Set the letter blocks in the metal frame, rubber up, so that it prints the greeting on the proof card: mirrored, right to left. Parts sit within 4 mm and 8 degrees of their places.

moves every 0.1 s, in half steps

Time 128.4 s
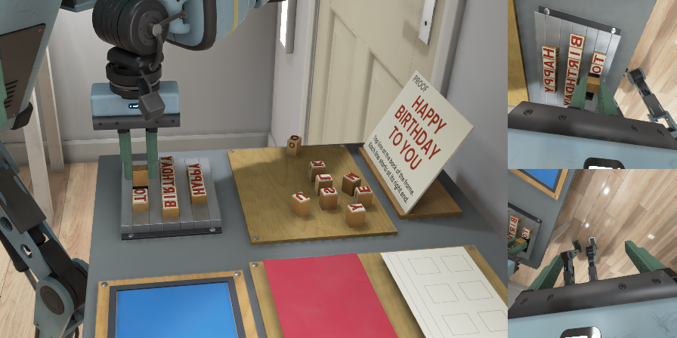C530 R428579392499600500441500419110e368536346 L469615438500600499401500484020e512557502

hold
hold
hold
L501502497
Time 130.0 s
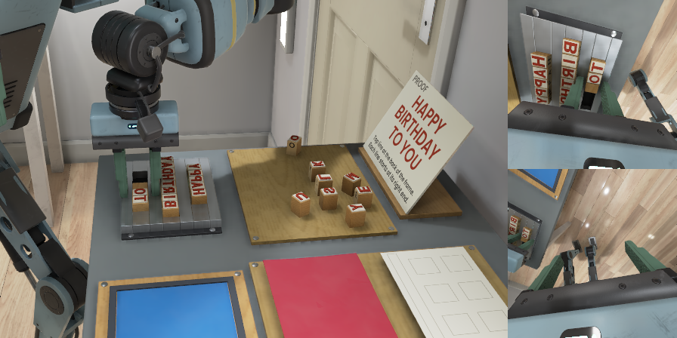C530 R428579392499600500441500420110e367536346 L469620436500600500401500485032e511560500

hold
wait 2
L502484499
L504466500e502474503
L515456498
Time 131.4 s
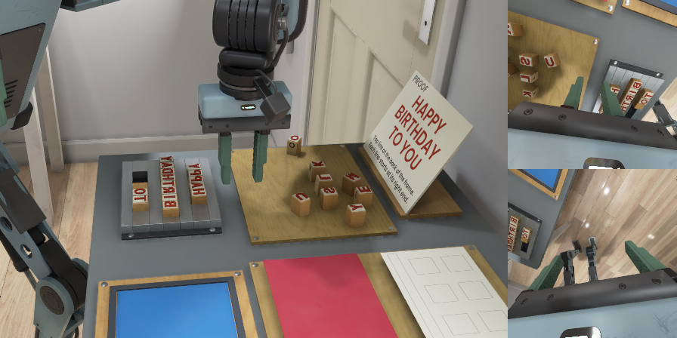C530 R428579392499600500441500420110e367535346 L507609429500600499402499480032e513555507

L613502480499496498500
L613506480502496499500e492498470
L610508478
L602508480499498498500
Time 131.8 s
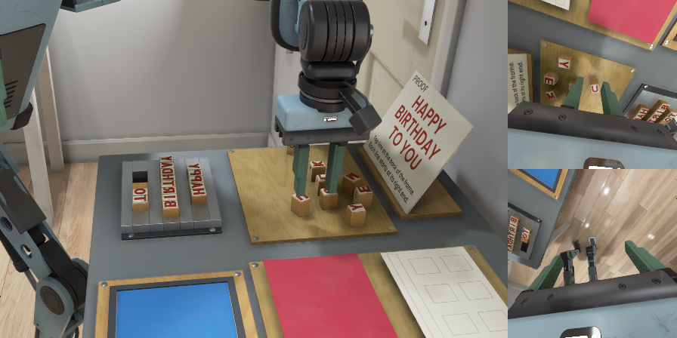C530 R428579392499600500441500420110e368536346 L531610425499600500402499478032e512555501

L586508485499496498500
L565510488
L541510490
L519506493
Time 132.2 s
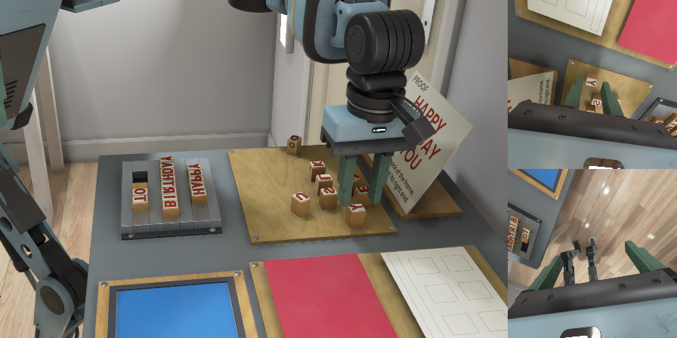C530 R428579392499600500441500420110e368536346 L544612423499600499403499477032e509557493

L505502497
hold
hold
L498508501
L498518501
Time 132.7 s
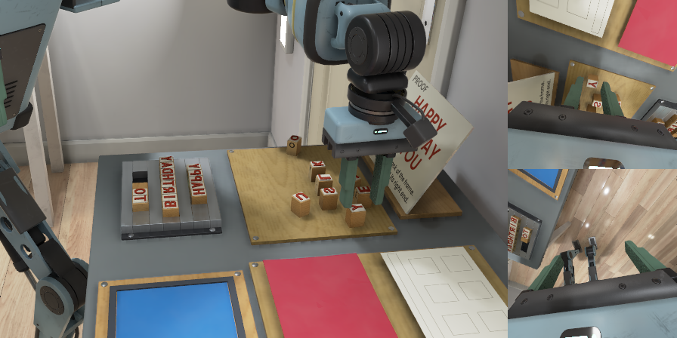C530 R428579392499600500441500419110e368536346 L544613423500600499403500477032e508558492

L498526501
L500528500
L500522500
L500514500
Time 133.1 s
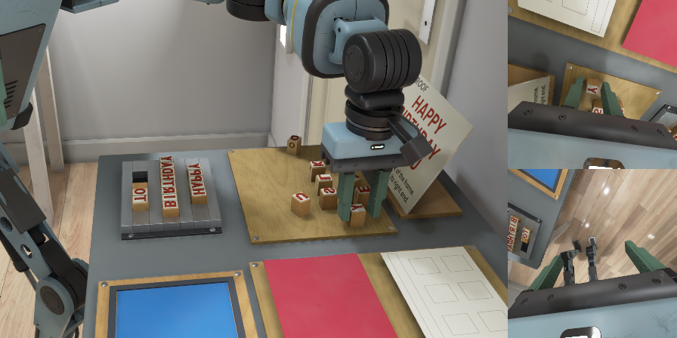C530 R428579392499600500441500420110e368536346 L544618423500600499403500477032e508561492

hold
hold
L499500498500500500468
hold
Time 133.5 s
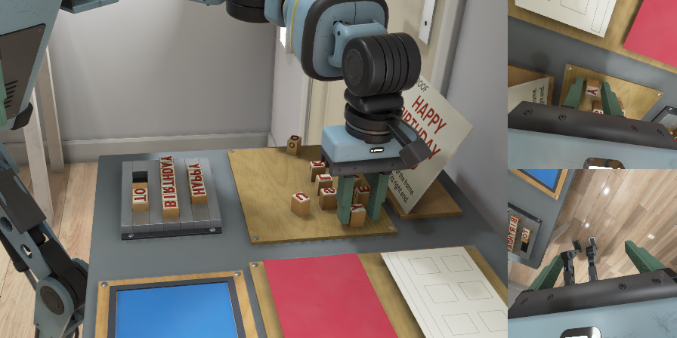C530 R428579392499600500441500420110e367536346 L544619423500600499403500477030e508561492

hold
hold
hold
hold
L500486500
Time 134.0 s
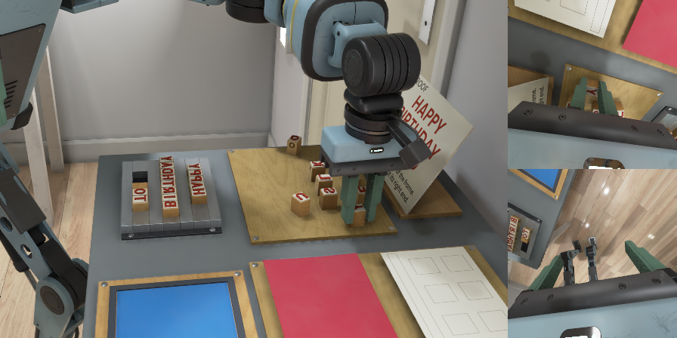C530 R428579392499600500441500420110e368536346 L543619423500600499403500477020e508561492

L500470500
L498456501
L495452503500502500500e504470507
L489460504500514500500
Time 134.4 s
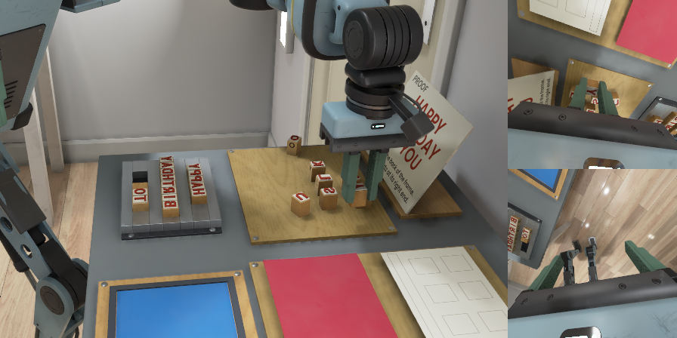C530 R428579392499600500441500420110e368536346 L543610424500600499402500478020e509557493

L480474505500528500500
L461486509500550500500
L444492514500572500500
L426496520501590502500e514492545
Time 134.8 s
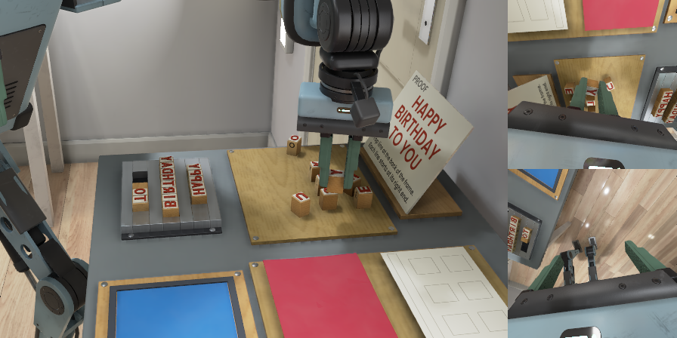C530 R428579392499600500441500419110e368536346 L533607426501600499402501521020e511555499

L416498523499602503500
L414498522499606503500
L414500522501606502500
L413498521500606500500e506498522
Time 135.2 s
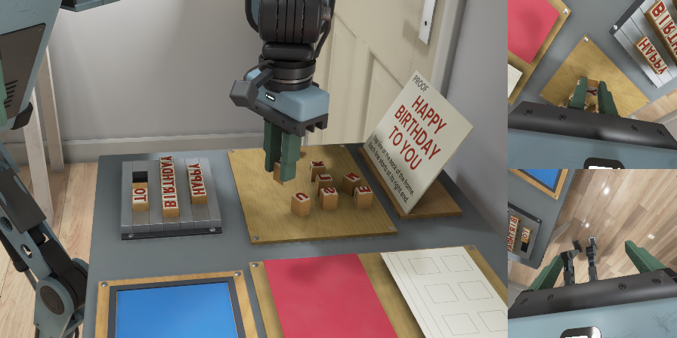C530 R428579392499600500441500419110e367536346 L514606431500600499446501584020e514555508

L414498522500606500500e504492519
L414498522501606502500e503498512
L414498522501606502500e501502506
L414502522501606502500e500502500
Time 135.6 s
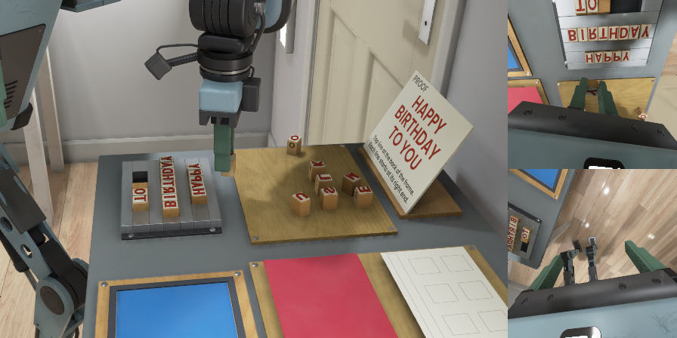C530 R428579392499600500441500420110e368536346 L496606436500600499522501598020e514554511

L414500522500606500500e500498500
L414500522500606500500
L415500521501604502500
L423502519501596502500
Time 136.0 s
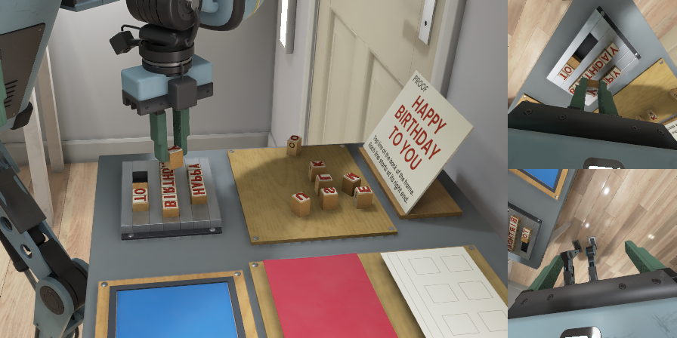C530 R428579392499600500441500420110e367535346 L477607440500600499584500554020e514554509

L434504518501584502500e496504481
L452518514500562500500e496506486
L472532507500540500500e499514491
L486540504499518503500e498522497
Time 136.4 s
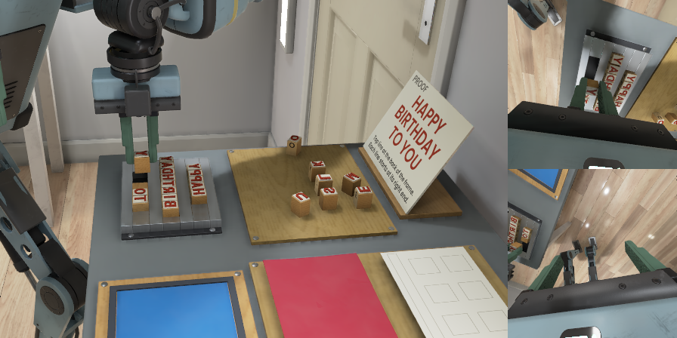C530 R428579392499600500441500420110e368536346 L468612443500600499599500516020e513556506

L492538502
L496522500500500500500
hold
hold
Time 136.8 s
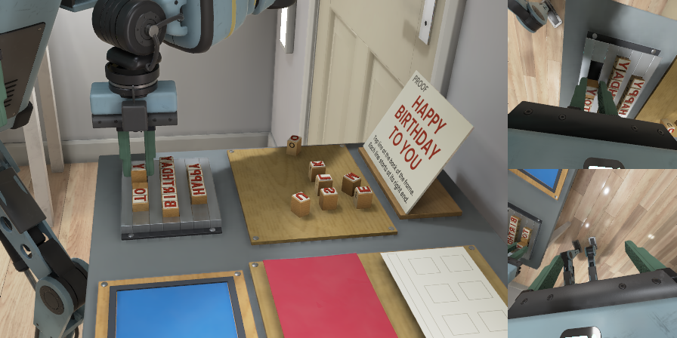C530 R428579392499600500441500420110e367535346 L468616443500600500599500515020e513559506

hold
L502502499
L503506498
L502510499
L502514499
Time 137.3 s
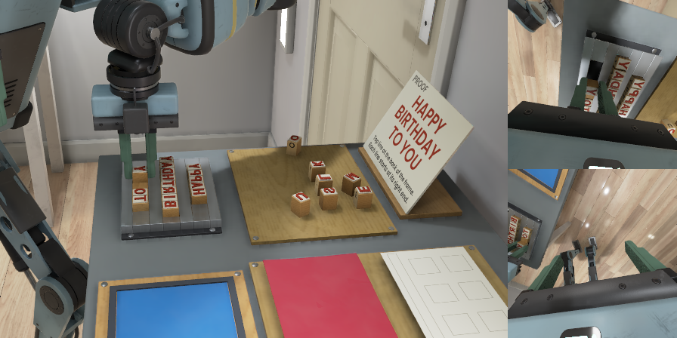C530 R428579392499600500441500420110e367535346 L468617443500600500599500516020e513560506

L501516497
L501516495
L501512495
L501506497
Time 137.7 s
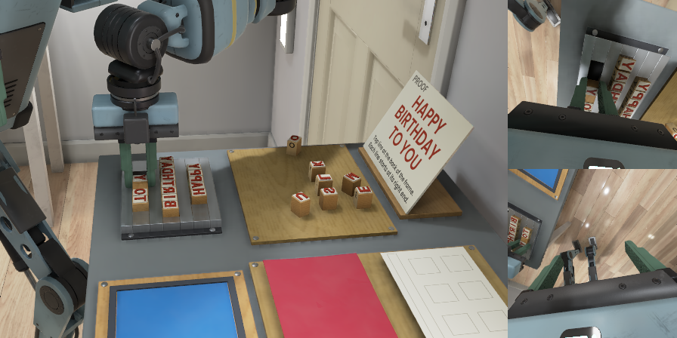C530 R428579392499600500441500420110e367535346 L468620442500600500599500516020e513562505

hold
hold
L500502500499500498512
hold
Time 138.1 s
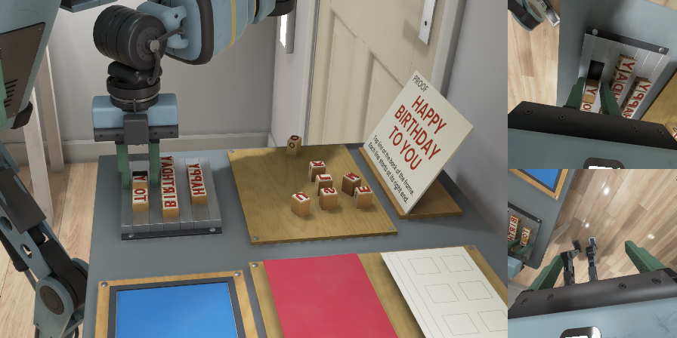C530 R428579392499600500441500420110e367535346 L468620442501600499599499516032e513562505

hold
hold
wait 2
L500484500
L503464501501498502500
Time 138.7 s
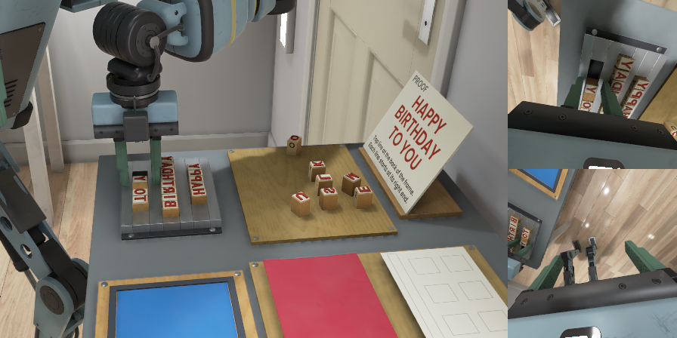C530 R428579392499600500441500420110e367535346 L468618442501600499599500516032e513561505

L513456506498494501500
L528460516500486500500
L549474529500476500500
L570486540500464500500
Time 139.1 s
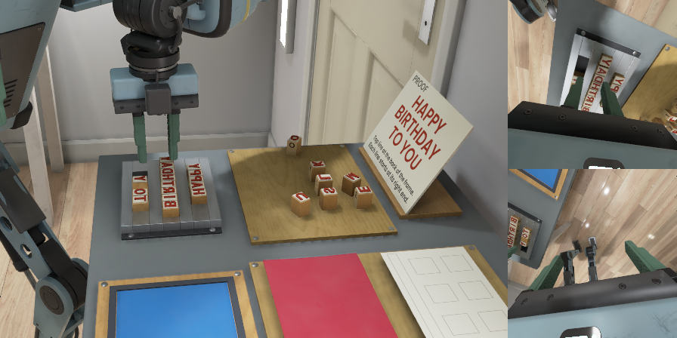C530 R428579392499600500441500420110e367535346 L476611446500600499596500529032e514557512

L586492549501456502500e511492586
L597494555501452502500e507492595
L603498558500450500500e501496597
L601500559502448499500
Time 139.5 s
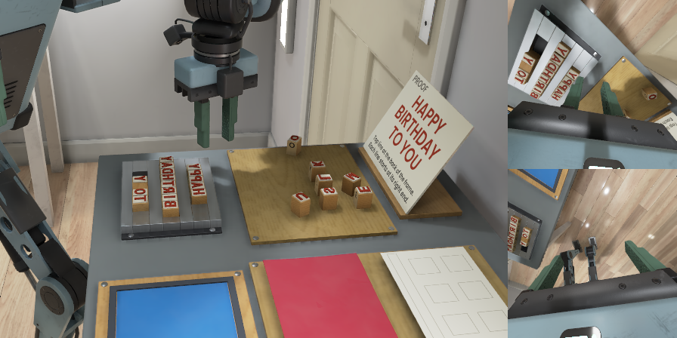C530 R428579392499600500441500420110e367536346 L497609458500600499579501561032e516556532

L602504556502448499500
L599506556502450499500
L593508552502454499500
L580508546500460500500
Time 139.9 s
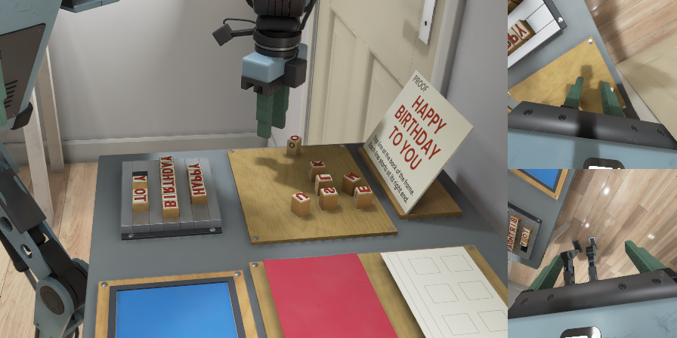C530 R428579392499600500441500420110e367536346 L518611470500600499552501585032e514558546

L559510533500472500500e493498527
L537512520501482497500
L517508509
L504504502500498500500
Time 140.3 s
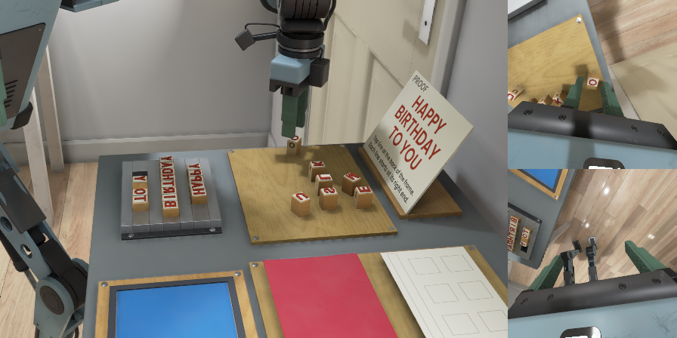C530 R428579392499600500441500420110e367535346 L525613474500600499542501591032e512558551

hold
hold
L498508501
L498516504
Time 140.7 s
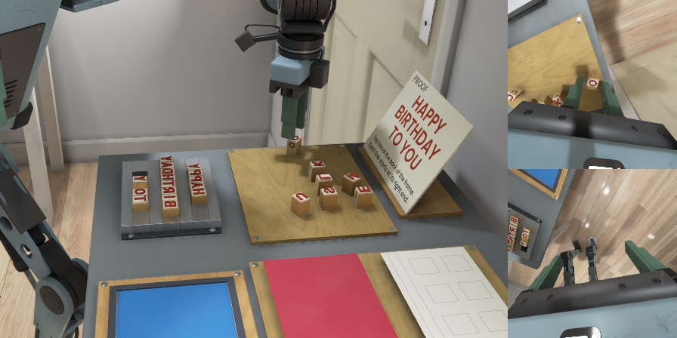C530 R428579392499600500441500420110e367535346 L524614474500600499542501591032e512558551

L498524504
L498526501
L500522500
L500514500
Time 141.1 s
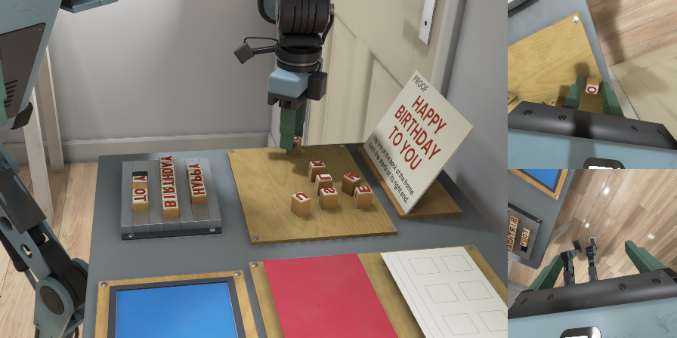C530 R428579392499600500441500420110e367535346 L524619474500600499542501591032e512560551

L500508500
hold
hold
L500498500500500500468
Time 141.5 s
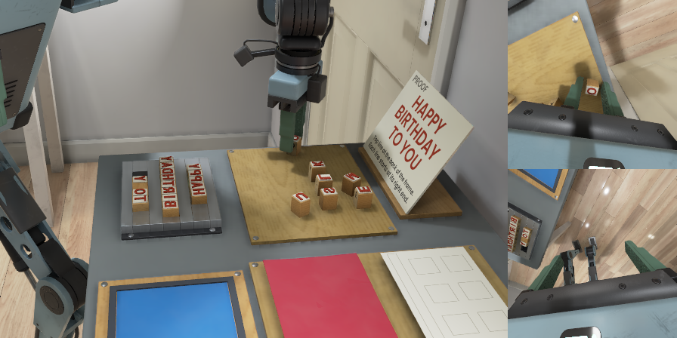C530 R428579392499600500441500420110e367535346 L524619474500600499542501591032e512560551

hold
hold
hold
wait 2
L500486500
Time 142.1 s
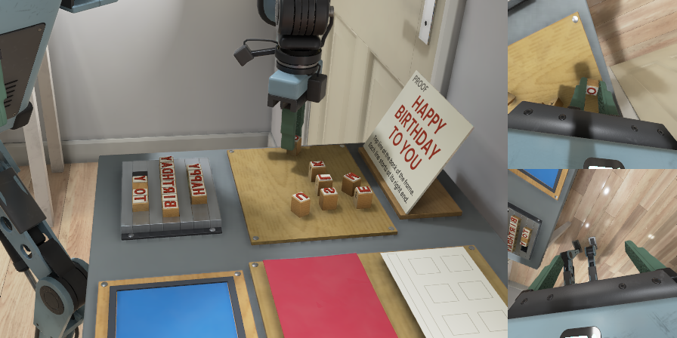C530 R428579392499600500441500419110e367535346 L524619474500600499542501591020e512560551

L500470500
L499456498
L495454496
L487462494500506500500
